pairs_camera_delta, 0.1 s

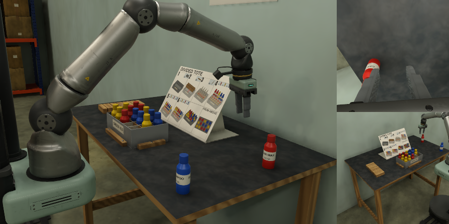R 262 -1 1052, 10 95 31, -25 -28 93, 42. Base. Camera 482, 1 -96 -28

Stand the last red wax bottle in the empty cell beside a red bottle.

position x=+48 y=+14 z=-22 rotation rx=+0.6 ry=+1.7 rz=-0.5 | base forward=+0 left=+0 turn_left=+0.0
